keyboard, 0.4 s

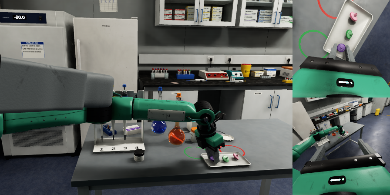R -83 33 164, 49 24 84, 86 -1 -50, 110. L 272 451 775, 31 94 15, 43 1 -90, 27. Base. Camera 473, 0 26 97, 100 -2 0

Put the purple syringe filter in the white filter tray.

L> z16
